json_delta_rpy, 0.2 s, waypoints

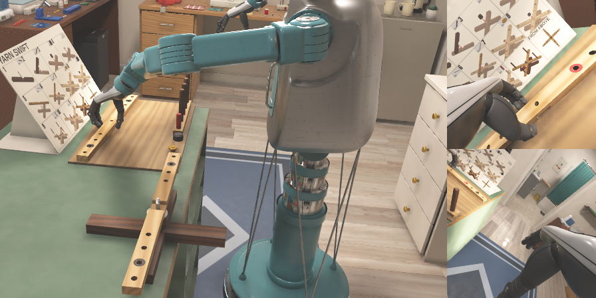R 349 -419 1016, 0 0 -100, 100 0 0, 96, tips 15 -12 123, 21 106 124, 4 106 125. L 633 130 830, 0 0 -100, -100 -6 0, 43, tips 15 -17 125, 24 -75 125, 6 -75 125. Base. Camera 75 1348 1436, 14 -88 -46, -98 -19 8

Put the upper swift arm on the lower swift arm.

{"right": {"position": {"x": 0.3, "y": -0.1, "z": -0.3}, "rotation": {"roll": 0.1, "pitch": -0.1, "yaw": -0.1}, "thumb": {"thumb_x": -0.1, "thumb_y": 0.1, "thumb_z": 0.0}, "index": {"index_x": 0.0, "index_y": -0.1, "index_z": 0.0}}, "left": {"position": {"x": 0.0, "y": 0.0, "z": -6.0}, "grip": 0.37, "thumb": {"thumb_x": 0.0, "thumb_y": -4.0, "thumb_z": 0.0}, "index": {"index_x": 0.0, "index_y": 3.9, "index_z": 0.0}, "middle": {"middle_x": 0.0, "middle_y": 5.0, "middle_z": 0.0}}, "base": {"forward": 0.0, "left": -0.1, "turn_left": 0.0}}
